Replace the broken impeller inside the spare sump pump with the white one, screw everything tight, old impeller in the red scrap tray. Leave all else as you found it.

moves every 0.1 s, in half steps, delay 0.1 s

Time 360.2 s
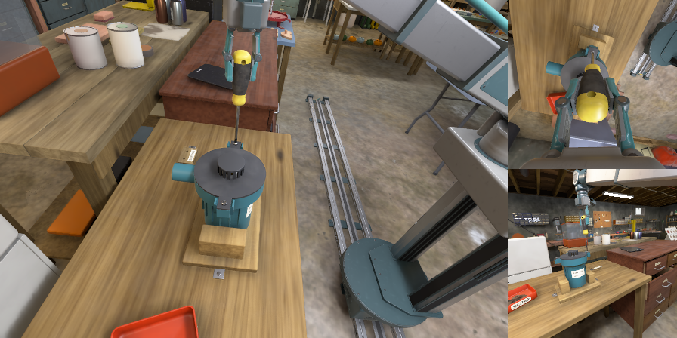C544 R497552375500600500597500525034e521504376

R502506501500632500500
R497506501501644498500
R497506501501648498500
R497506501501650498500
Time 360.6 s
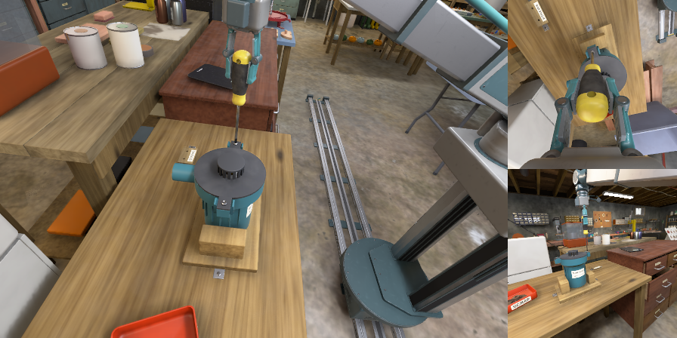C544 R497552375500600500589500455034e521504376

R501506503500650500500
R501506503500648500500
R503506499502648501500
R503506499502648501500
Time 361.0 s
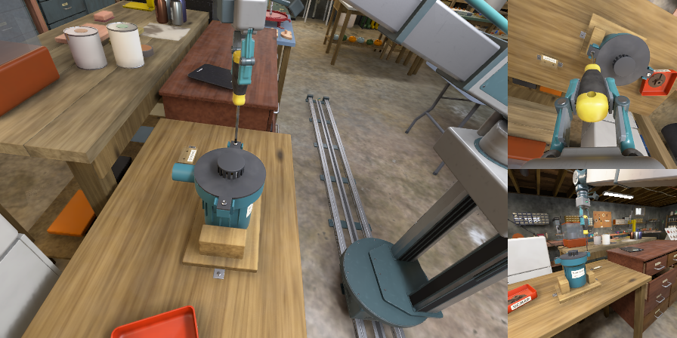C544 R497552375500600500514500401034e521504376

R504506498502650501500
R502506501500650500500
R500506500500650500500
R500506500500648500500
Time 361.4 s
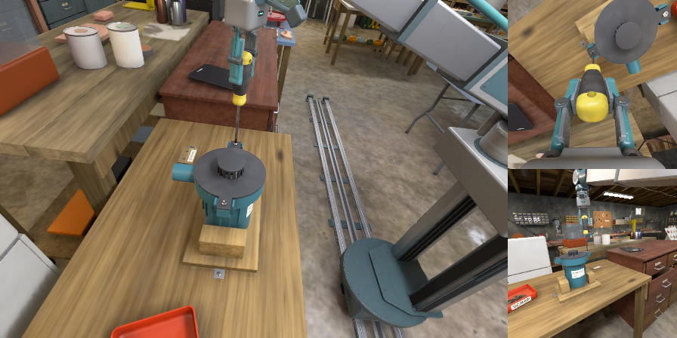C544 R498552375499600500442500418034e522504376

R500506500500648500500
R500506500500648500500
R500506500500650500500
R497506498501650498500
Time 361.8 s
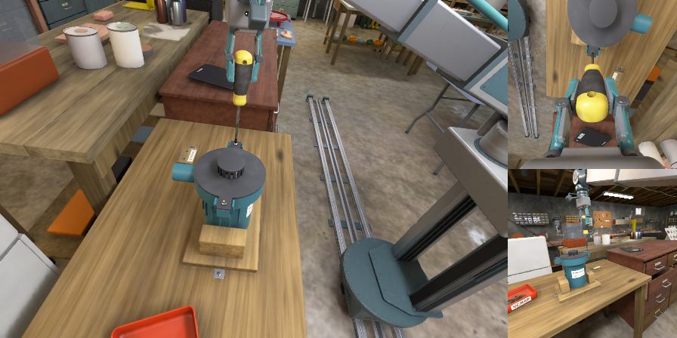C544 R498552375499600500400499500034e522504376

R497506498501650498500
R500506500500648500500
R500506500500648500500
R499504502500642500500
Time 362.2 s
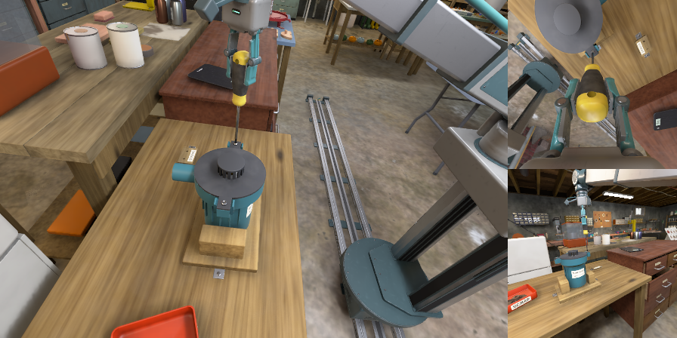C544 R498552375499600500434499575034e522504375

R500498500500604500500
R500500500500492500500
R500500500
hold
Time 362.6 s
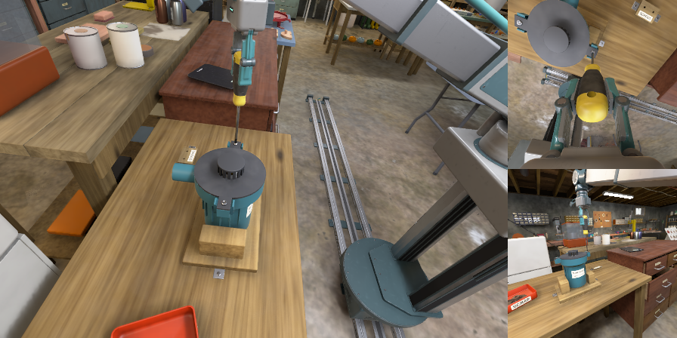C544 R498553375499600500452500588034e522504375

hold
hold
R500494500
R500486500
R500472500500496500500
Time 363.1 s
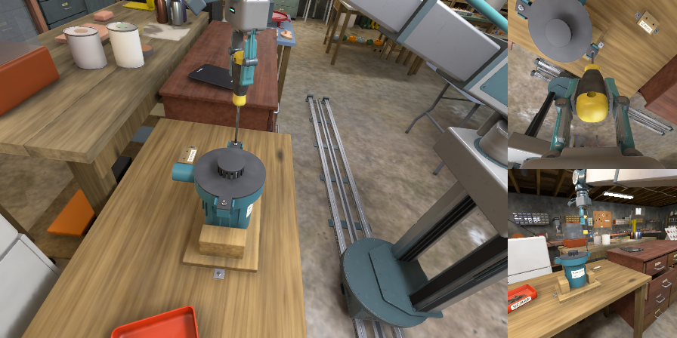C544 R497553375500600500449500586034e521504375

R500460500
R500458500
hold
R498498499500500500500
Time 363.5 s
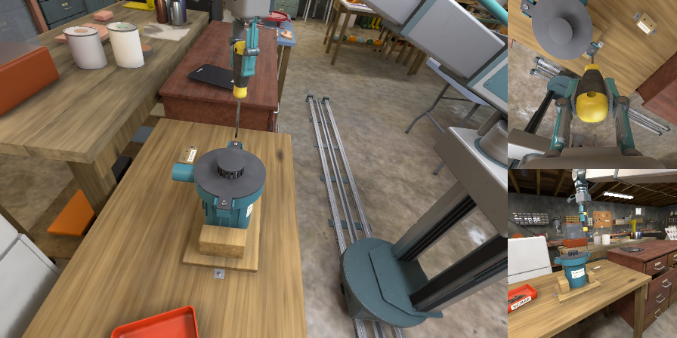C544 R497547375499600500447500585034e521499375

hold
hold
hold
hold
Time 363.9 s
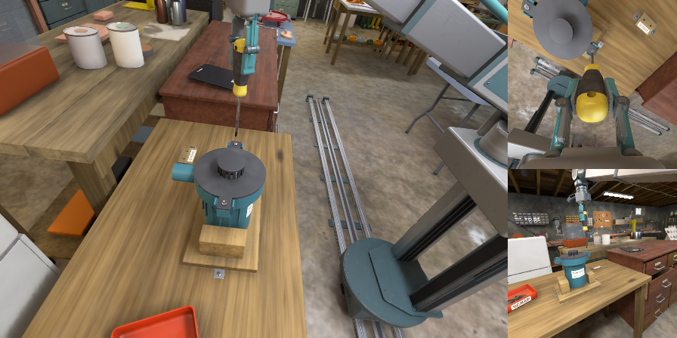C544 R497547374499600500447500585034e521499375

R499502502
hold
hold
R500500500
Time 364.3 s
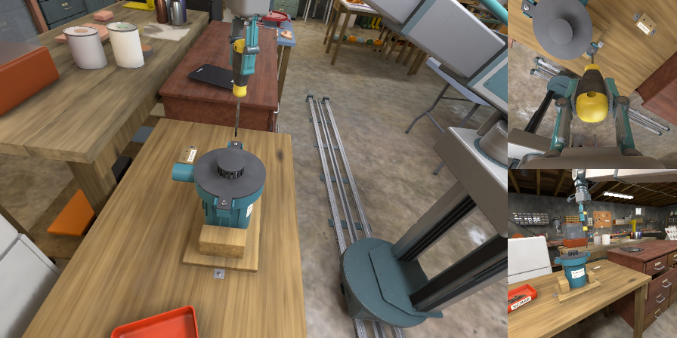C544 R497547375499600500447500585034e521499376

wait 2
R500488500500488500500
R503478502502474501500
R505468515503452499500
R511470535503434499500
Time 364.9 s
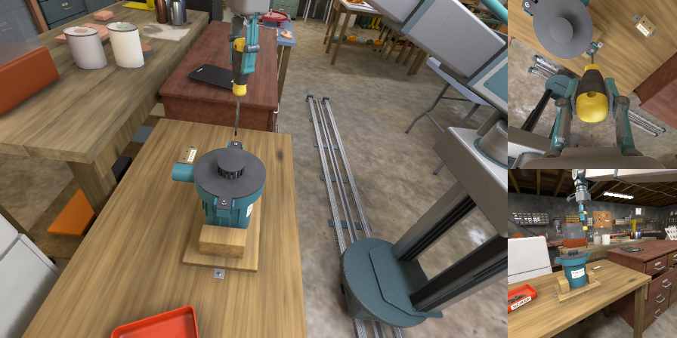C544 R497545375499600500440499580034e522497376

R515480555504418498500
R521496571504408498500
R525514576504404498500
R523528572505402496500
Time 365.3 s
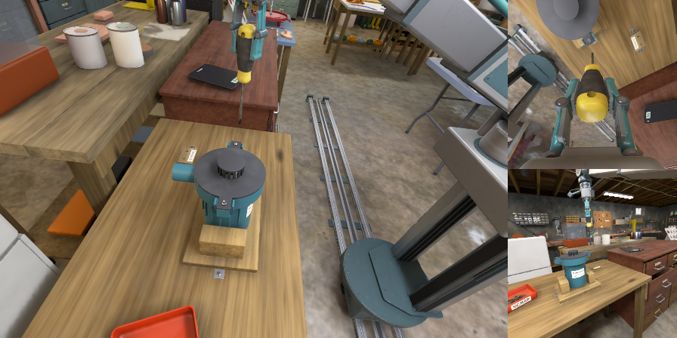C544 R500542382500600502413499550034e523495381

R520540572503402495500
R517546566504402493500
R518548564504404493500
R519548560504404493500
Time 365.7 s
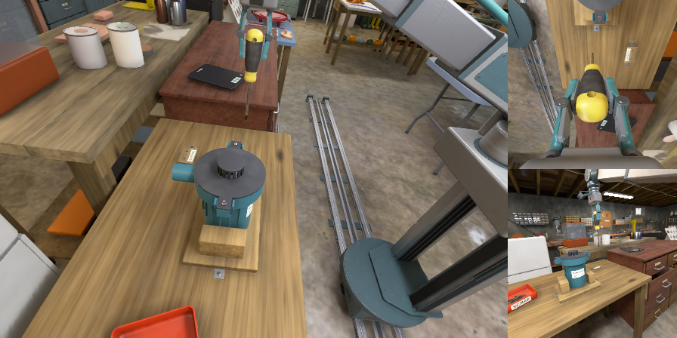C544 R504549396501600504401501487034e527502393

R522548562503402495500
R521552561503402495500
R521554561503402495500
R518554561504402493500
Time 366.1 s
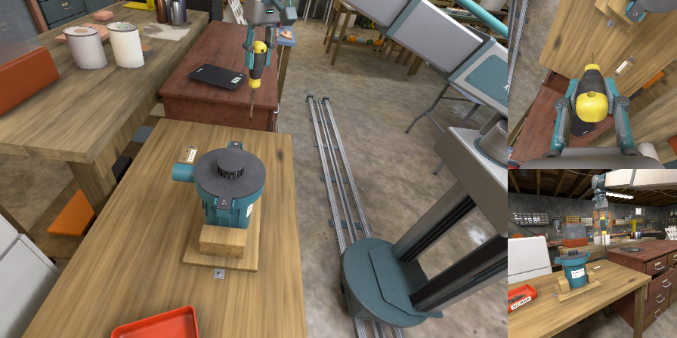C544 R507558406501600507423505436034e531510401

R518556561504402493500
R520558565504402493500
R520558565503402492500
R519560562504404490500
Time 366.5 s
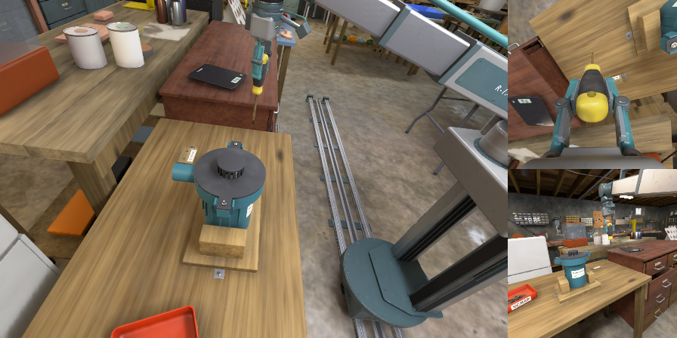C544 R510568417500600509471509405034e535519409

R516558560505404489500
R519558560505404489500
R519558562503402488500
R519558560504402486500
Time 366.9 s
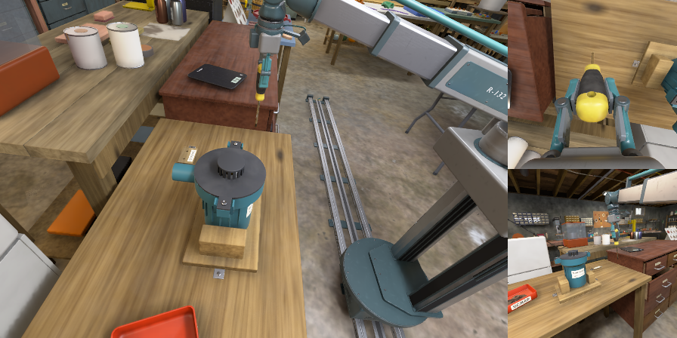C544 R513577426501599511520511403034e537526415

R515558562502402485500
R516556560502404485500
R519558560502404485500
R522558559501406487500
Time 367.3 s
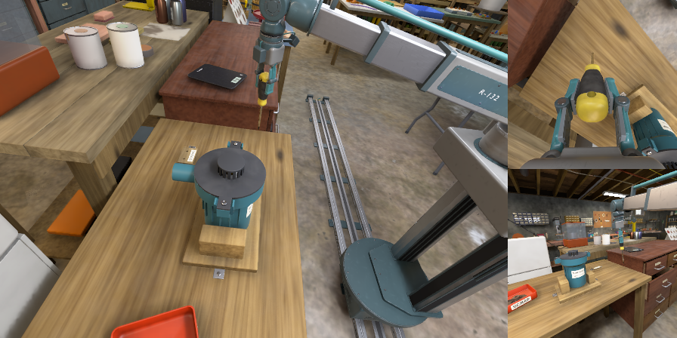C544 R517588438502599513575507434034e539537425

R516564549501416487500
R512566536502432489500
R504566517501456491500
R501558498500478496500
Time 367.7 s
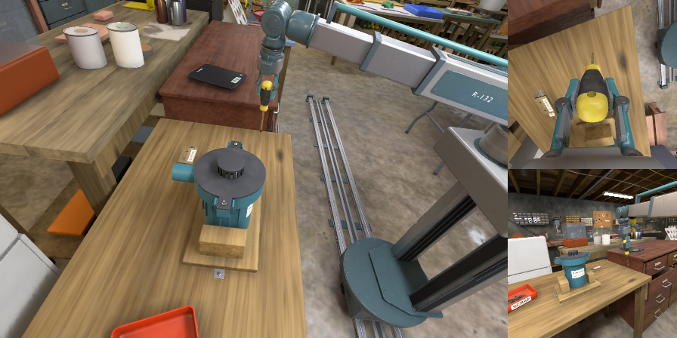C544 R519599446503599515597501476034e541547429

R495548478
R494540458
R490532441
R489528431
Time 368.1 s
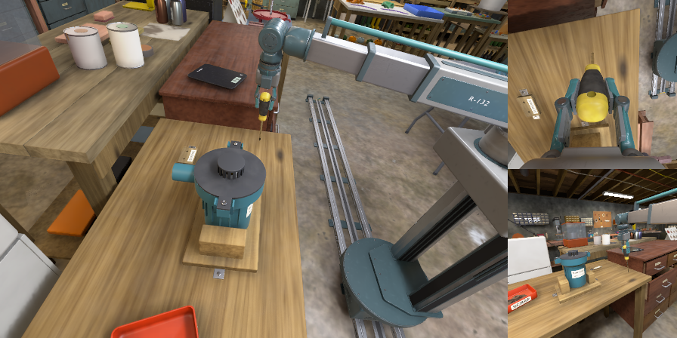C544 R519607442503599515598500481034e541553425

R487528428
R485540426
R485552426
R487562432
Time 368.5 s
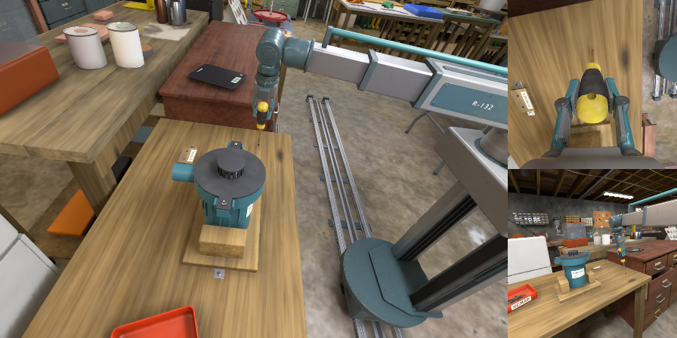C544 R517611430503598519598500482035e539557413

R489558439
R490552441
R491556444
R490560449
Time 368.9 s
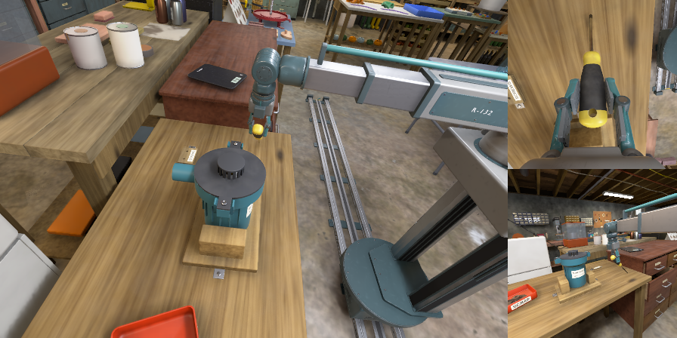C544 R515621419503599516598500481035e537565405

R491564454
R492568457
R493570462
R493572467
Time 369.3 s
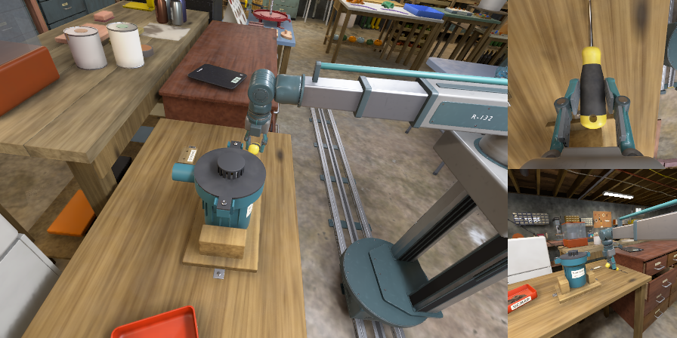C544 R513632412503599517598500481035e536575399

R499566476496498502500
R499560483
R500550488
R497540493496500500500
